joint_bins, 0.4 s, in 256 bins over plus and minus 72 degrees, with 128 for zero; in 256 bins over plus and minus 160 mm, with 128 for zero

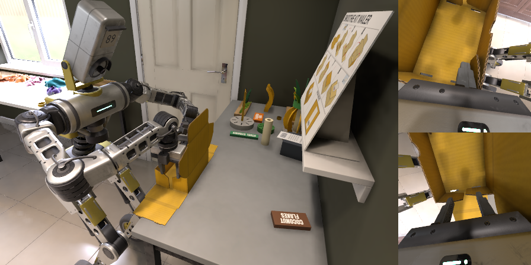R joints 82 22 -74 96 88 -98 157, 425 -31 901, -4 11 -99, 99 11 -2, 52. L joints 37 61 -43 125 88 -67 147, 369 141 842, 11 -60 -79, -99 -14 -4, 0. Torso joints 321. Base. Camera 795 -565 1407, -39 79 -47, 89 45 2

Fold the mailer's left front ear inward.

128 128 128 128 128 128 128 124 129 134 132 131 135 126 128 0 128 128 128 128
